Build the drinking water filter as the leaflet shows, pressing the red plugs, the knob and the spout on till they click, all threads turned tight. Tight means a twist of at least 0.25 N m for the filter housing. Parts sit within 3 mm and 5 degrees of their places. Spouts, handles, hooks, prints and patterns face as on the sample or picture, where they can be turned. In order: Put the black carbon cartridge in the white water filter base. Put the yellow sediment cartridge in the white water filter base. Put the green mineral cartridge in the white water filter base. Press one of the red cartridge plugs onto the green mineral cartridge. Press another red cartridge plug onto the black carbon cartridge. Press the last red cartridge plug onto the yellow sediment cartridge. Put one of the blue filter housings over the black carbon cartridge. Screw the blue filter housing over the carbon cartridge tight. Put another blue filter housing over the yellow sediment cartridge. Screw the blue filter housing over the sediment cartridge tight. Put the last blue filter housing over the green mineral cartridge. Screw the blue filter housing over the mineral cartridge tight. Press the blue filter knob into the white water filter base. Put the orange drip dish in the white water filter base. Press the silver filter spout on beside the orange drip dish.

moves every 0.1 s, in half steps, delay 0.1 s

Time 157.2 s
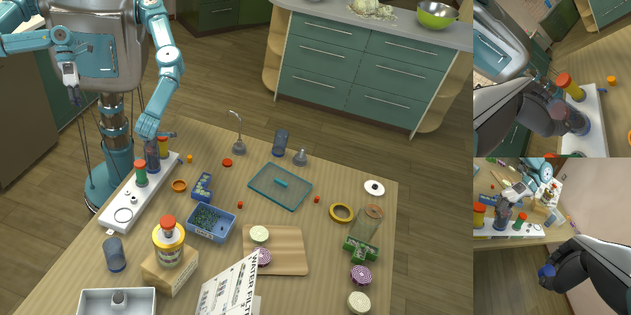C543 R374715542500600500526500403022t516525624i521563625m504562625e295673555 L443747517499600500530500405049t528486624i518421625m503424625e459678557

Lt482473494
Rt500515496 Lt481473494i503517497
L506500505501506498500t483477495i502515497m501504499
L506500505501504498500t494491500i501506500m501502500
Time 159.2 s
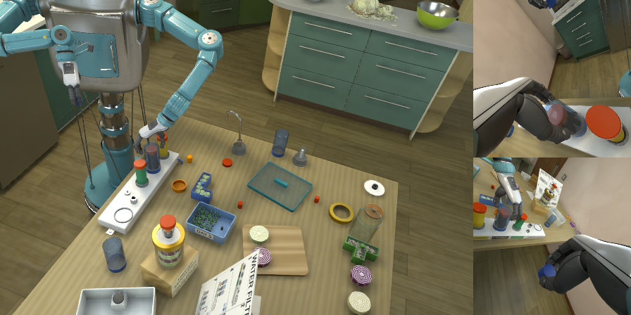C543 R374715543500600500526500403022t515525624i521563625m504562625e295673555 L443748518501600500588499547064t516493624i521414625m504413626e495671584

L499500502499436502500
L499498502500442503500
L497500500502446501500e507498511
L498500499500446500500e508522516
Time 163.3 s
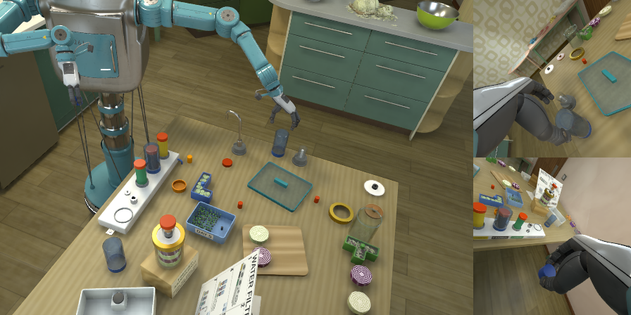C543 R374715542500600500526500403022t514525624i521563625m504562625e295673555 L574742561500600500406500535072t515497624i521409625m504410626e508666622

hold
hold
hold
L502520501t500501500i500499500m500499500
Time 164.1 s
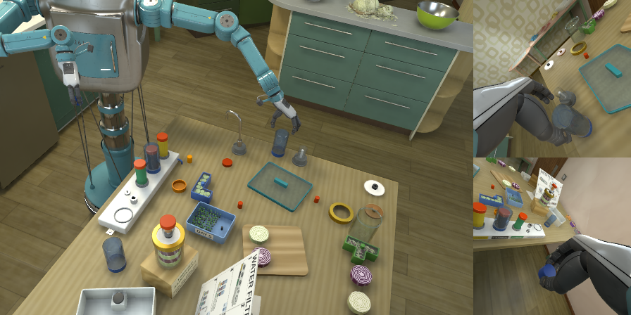C543 R374715542500600500526500403022t514525624i521563625m504562625e295673555 L575751562500600500406500534074t515498624i521408625m504409626e507669616

L502528501
L500516500
hold
hold
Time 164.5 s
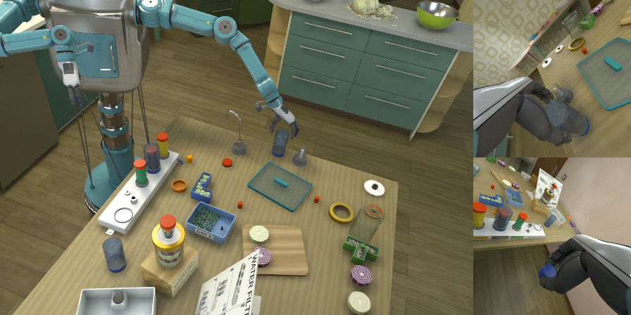C543 R374715542500600500526500403022t514525624i521563625m504562625e295673555 L575756562500600500406500534074t515498624i521408625m504409626e507671614

hold
L500500500t500495500i500505500m500505500
hold
Li500505500m500505500
Lt500496500i500505500m500505500
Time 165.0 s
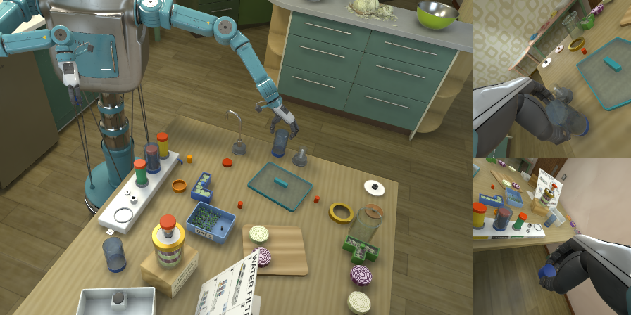C543 R374715542500600500526500403022t514525624i521563625m504562625e295673555 L575756562501600500406500534065t515494624i521413625m504414626e507671614

Rt502515496i499489496 Lt500496500i500505500m500505500
Lt500496500i500505500m500505500
Lt500496500i500505500m500505500
Lt500496500i501500500m500505500
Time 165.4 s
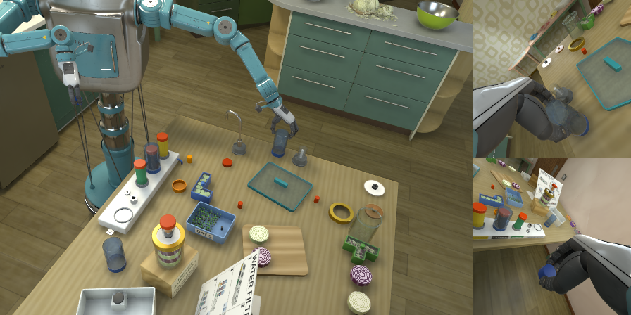C543 R374715542500600500526500403022t515525624i521562625m504562625e295673555 L575756562501600500406500534055t516490624i521419625m504420626e507671614

Lt500501500i500499500m500506500
Lt500495500i500504500m500502499
Lt500484498i499511499m500504498
Lt501473496i499517498m500507498
Lt501473495i500516497m500509498
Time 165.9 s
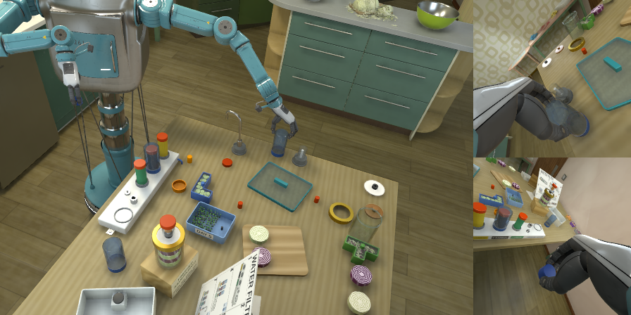C543 R374715542500600500526500403022t515525624i521563625m504562625e295673555 L575756562501600500406500534052t515488624i521420625m504421625e507671614

Lt502472495i500519497m500511498
hold
hold
Li499518497
L500484500
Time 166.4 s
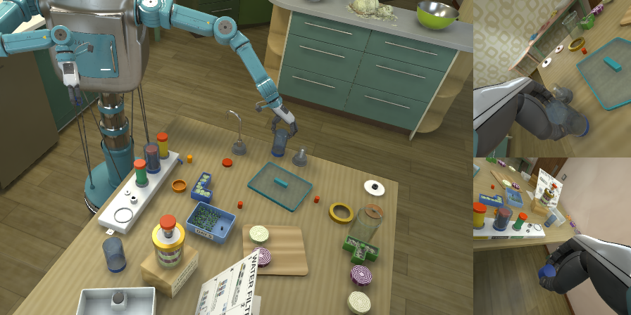C543 R374715542500600500526500403022t515525624i521563625m504562625e295673555 L575756562501600500406500534051t515488624i521421625m504422625e507671614

L498454499
L489426494
L474410488
L454412477499502502500
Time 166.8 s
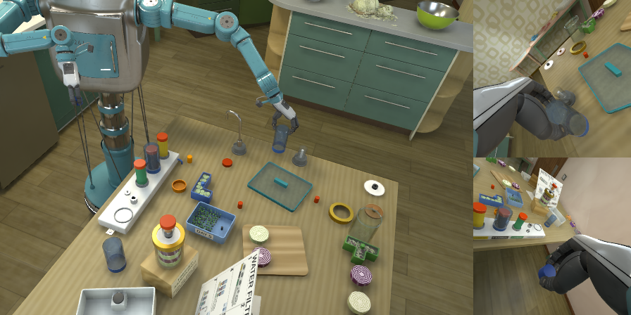C543 R374715542500600500526500403022t515525624i521563625m504562625e295673555 L574748561501600501406500534051t515488624i521421625m504422625e508667619

L435424467502508501500
Re500498500 L421440459502512501500e500498530
L412456454500514500500
L406470452499514502500
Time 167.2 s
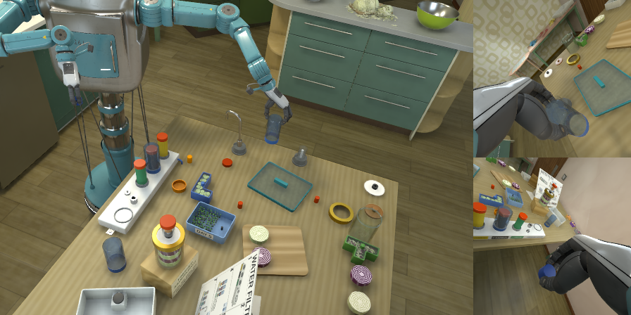C543 R374715542500600500526500403022t515525624i521563625m504562625e295673555 L559730554501600501408500539051t515488624i521421625m504422625e508664629

L404480454502512501500
L402482454502512501500
L400482456499512502500
L398482462499512502500
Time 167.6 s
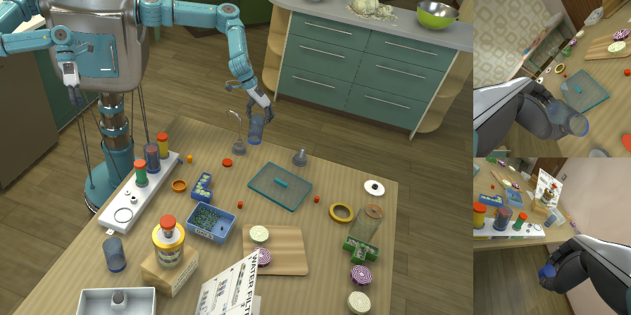C543 R374715542500600500526500403022t515525624i521563625m504562625e295673555 L541726545501600501412500547051t515488624i521421625m504422625e508664628

L397482466500512500500
L395482472502512501500
L396480475502512501500
L394480481502512501500
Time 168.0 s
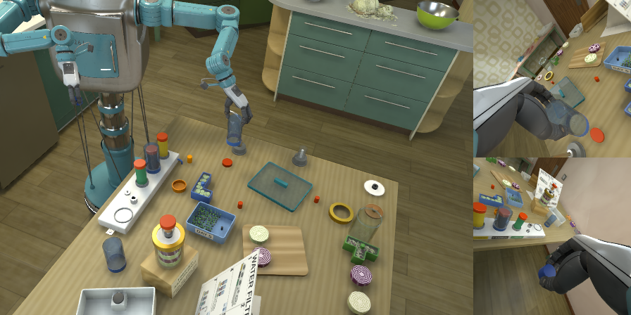C543 R374715542500600500526500403022t515525624i521563625m504562625e295673555 L516721537501600501417500555051t515488625i521421625m504422625e508664622

L393482488499512502500
L392482492499512502500
L393480498502512501500
L392482502502512501500
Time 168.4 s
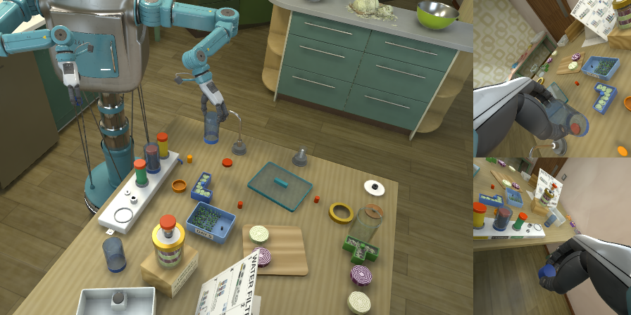C543 R374715542500600500526500403022t515525624i521563625m504562625e295673555 L496718534501600500421501562051t515488625i521421625m504422625e508664617

L392482505500512500500e491492450
L393484508502514501500e487490445
L393484508502514501500e482490438
L401492507502514501500e477490434
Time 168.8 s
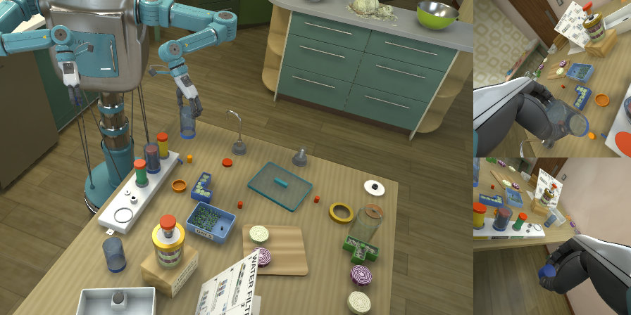C543 R374715542500600500526500403022t515525624i521563625m504562625e295673555 L473714535501600500427500569051t515488625i521421625m504422625e505662606

L415496505500512500500e475492440
L434506504500510500500
L451520505
L469522504502504501500
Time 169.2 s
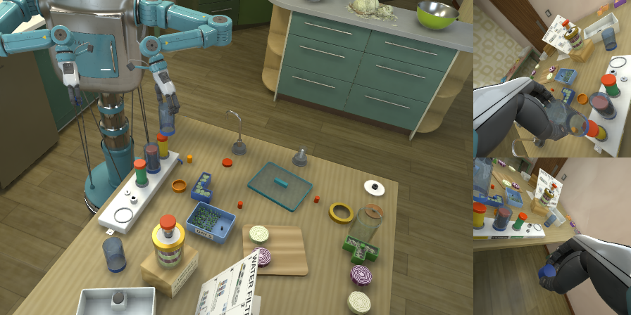C543 R374715542500600500526500403022t515525624i521563625m504562625e295673555 L455714536501600500434500575051t515488625i521421625m504422625e501661593

L486512502
hold
L500500500499500502500
hold
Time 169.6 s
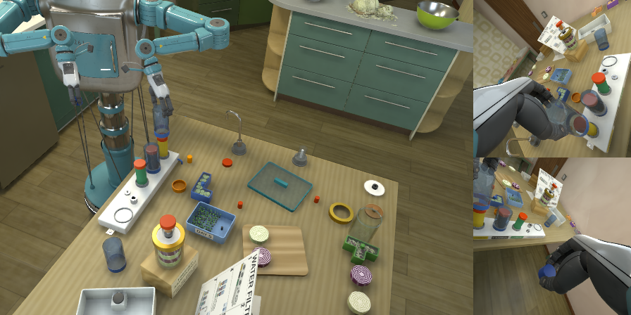C543 R374715542500600500526500403022t515525624i521563625m504562625e295673555 L451717537500600501435500576051t515488625i521421625m504422625e499662590

hold
L501510498
L500522497
L500530497
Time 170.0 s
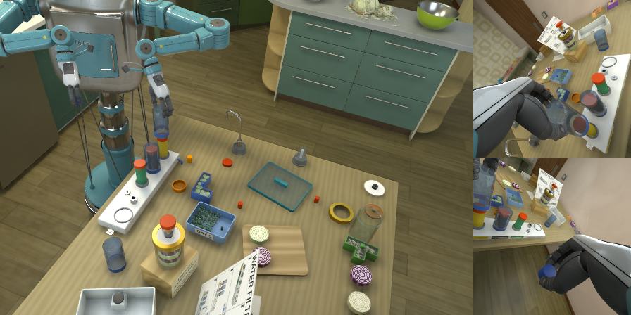C543 R374715542500600500526500403022t515525624i521563625m504562625e295673555 L451718537500600500435500576051t515488625i521421625m504422625e499663590

L500534500
L500544500
L499556502498500499500
L499564502
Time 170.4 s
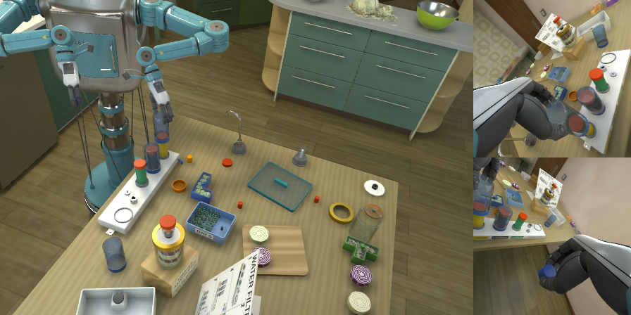C543 R374715542500600500526500403022t515525624i521563625m504562625e295673555 L451727536500600500435500576051t515488625i521421625m504422625e498667589

L500564500
L500558500e493518492
L500550500e493514492
L500540500e495512494
